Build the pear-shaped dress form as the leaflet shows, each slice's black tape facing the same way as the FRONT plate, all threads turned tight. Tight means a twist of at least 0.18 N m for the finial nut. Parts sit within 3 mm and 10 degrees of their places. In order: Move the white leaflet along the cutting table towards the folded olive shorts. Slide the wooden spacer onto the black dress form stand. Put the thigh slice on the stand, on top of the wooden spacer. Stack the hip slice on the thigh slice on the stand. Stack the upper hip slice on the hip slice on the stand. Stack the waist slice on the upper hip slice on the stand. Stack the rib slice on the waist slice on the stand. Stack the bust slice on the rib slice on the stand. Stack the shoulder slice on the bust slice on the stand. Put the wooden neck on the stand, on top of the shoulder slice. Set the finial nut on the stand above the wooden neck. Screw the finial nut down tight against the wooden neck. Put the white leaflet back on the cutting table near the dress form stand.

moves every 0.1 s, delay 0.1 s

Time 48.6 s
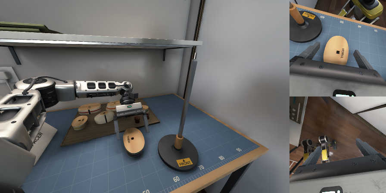C524 R603566241500600500588500452110e618533174 L489581323522569431405500469109e417532321 E528524

L500517500
L500509500
hold
hold
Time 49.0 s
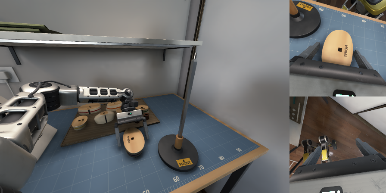C524 R603566241500600500588500452110e618533174 L489587323523569431405500469109e418533321 E528524

L500500500500501500460
L501500500500501500460
L501500500500500500460
L500500500500500500460
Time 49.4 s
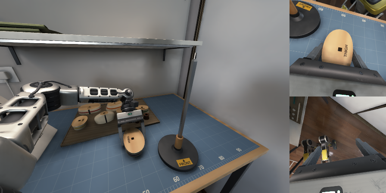C524 R603566241500600500588500452110e618533174 L489587323522569431405500469084e418533322 E528524

L500500500500500500490
L500500500500500500490
L500500500500500500490
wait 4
L500492500
L500483500
L500474499501499500500
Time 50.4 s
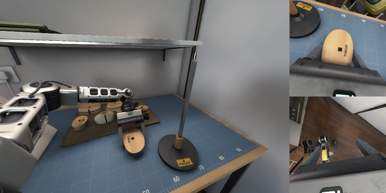C524 R603566241500600500588500452110e618533174 L489585323522569431405500470084e418532321 E528524

L500468497501498501500
L503461492502493501500e488487491
L508457487503487500500e483485487
L513456481504480499500e476488482
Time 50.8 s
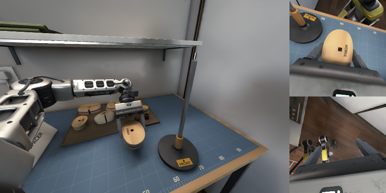C524 R603566241500600500588500452110e618533174 L490570320527571435407500462084e413527318 E528524

L516457478505475499500e475491480
L517455479505473499500
L516452484504473498500
L513449492502473497500
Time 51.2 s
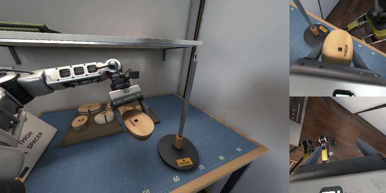C524 R603565241500600500588500452110e618533174 L496553313545575452423505436084e405524312 E528524

L509447499501472497500
L505447507500472497500e496485490
L502447515498473497500e498483491
L498447520496473497500e501483493
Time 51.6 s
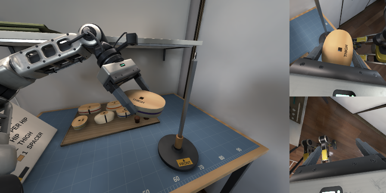C524 R603565241500600500588500452110e618533174 L500531312563574476456509411084e401519307 E528524

L496449522496473497500e503482494
L495451522496474498500
L495454521495477498500
L495459517496482498500
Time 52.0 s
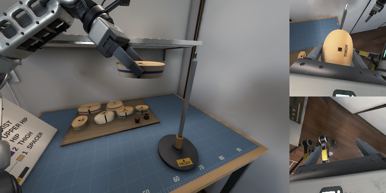C524 R603565241500600500588500452110e618533174 L498509321571571499494504400084e403511304 E528524

L496466514498487499500
L497474510499492500500
L498481507500495500500
L498489504500497499500
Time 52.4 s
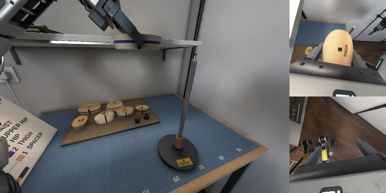C524 R603566241500600500588500452110e618533174 L496494327571570510514500401084e407504303 E528524

hold
hold
hold
hold
L509500498
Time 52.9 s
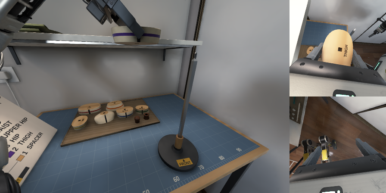C524 R603566241500600500588500452110e618533174 L496492328571569512517500401084e408503303 E528524

L519499495
L530499491
L536499489
L542500487501501500500
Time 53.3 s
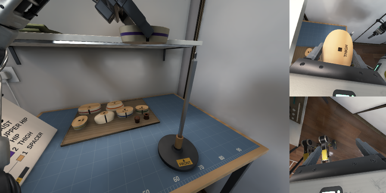C524 R603566241500600500588500452110e618533174 L503491326571569512517500401084e411500304 E528524

L545500486e527481502
L543501487e526482500
L537502489e524486500
L528504492e519491501
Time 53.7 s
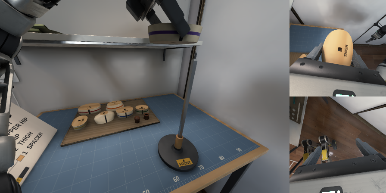C524 R603566241500600500588500452110e618533174 L521492320571570512516501401084e422492305 E528524

L521504494500501500500e514494501
L514504496
L509505497
L505506498
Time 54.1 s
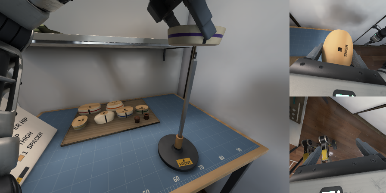C524 R603565241500600500588500452110e618533174 L531493317571570511515501401084e429489305 E528524

L503507499
L501509500
L500510500
L499511500
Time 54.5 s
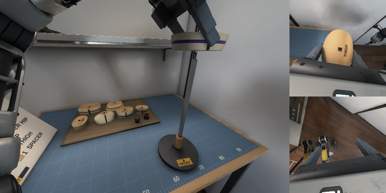C524 R603565241500600500588500452110e618533174 L533497316571570511515501401084e429490306 E528524

L500514500
L500516500
L500518500
L499523500
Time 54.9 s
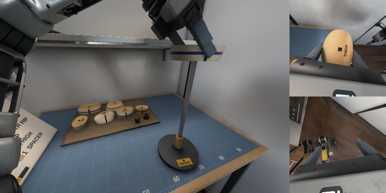C524 R603565241500600500588500452110e618533174 L533503316571570511515501401084e428492307 E528524

L500530500e491508503
L500538500e490510504
L500545500e491512506
L499551500e492514507
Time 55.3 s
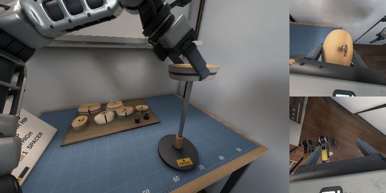C524 R603565241500600500588500452110e618533174 L533515316571570511515501401084e424495309 E528524

L499554500e494514507
L500556500e497513508
L500556500e500512508
L499553500e502511508
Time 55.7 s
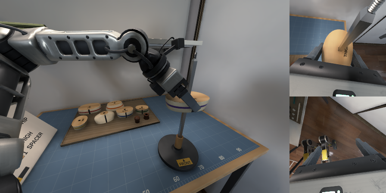C524 R603566241500600500588500452110e618533174 L533538317571570511515501401084e422501312 E528524

L499548500e504509508
L500539499e505508508
L500532499e506507507
L500524500e504506506
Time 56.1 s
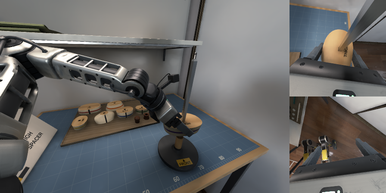C524 R603565241500600500588500452110e618533174 L533559316571570511515501401084e424505315 E528524

L500516500500500500519e503505504
L500508500e501502502
hold
hold
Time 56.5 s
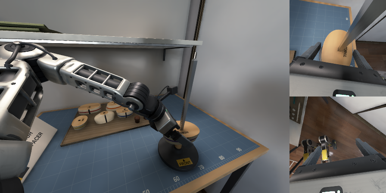C524 R603565241500600500588500452110e618533174 L533567316571570511515500401103e425507317 E528524

hold
hold
L492493499
L484485498
L477477496
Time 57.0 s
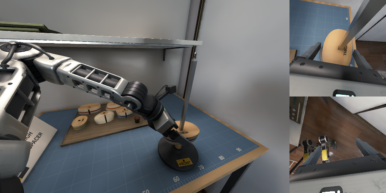C524 R603566241500600500588500452110e617533174 L531565316571570511515501401103e424507316 E528524

L473475498
L469480512499500501500
L467489528498501501507
L466495538498501502500
